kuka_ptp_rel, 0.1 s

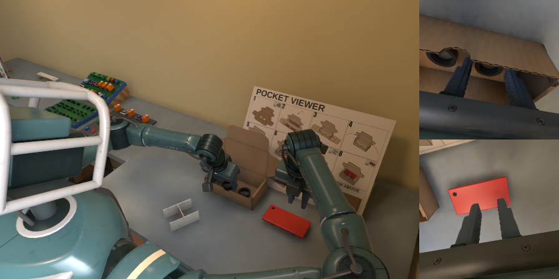R joints 110 57 -100 100 -83 89 -140, 488 -293 110, 14 0 -99, 3 -100 0, 25. L joints 86 6 -87 84 -114 88 -101, 517 -46 22, 36 0 -93, -2 100 -1, 47. Torso joints 253. Base. Camera -78 -476 744, 62 51 -60, 59 -80 -7

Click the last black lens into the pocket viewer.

R: PTP_REL {A1 0.02, A2 -0.03, A3 0.01, A4 0.03, A5 0.00, A6 0.03, A7 0.05}
L: PTP_REL {A1 0.20, A2 -0.85, A3 1.29, A4 -3.76, A5 3.33, A6 1.28, A7 -3.04}
